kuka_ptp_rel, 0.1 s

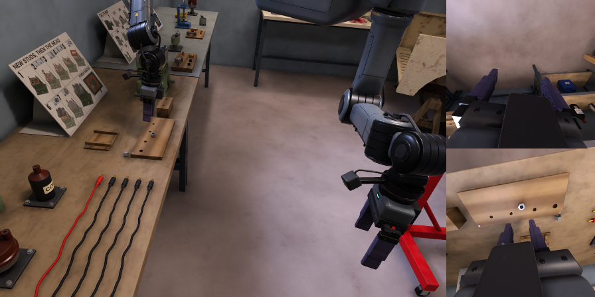R joints 69 69 -122 112 -38 -30 -10, 304 -379 101, 11 -5 -99, 73 68 5, 36. L joints -3 -2 31 113 19 -105 69, 361 441 193, 12 -4 -99, 87 48 9, 94. Torso joints 629. Base. Camera 880 488 673, -63 -54 -57, -69 72 8

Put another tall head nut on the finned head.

R: PTP_REL {A1 -0.51, A2 -2.26, A3 -0.33, A4 -2.16, A5 -0.45, A6 1.97, A7 -3.83}
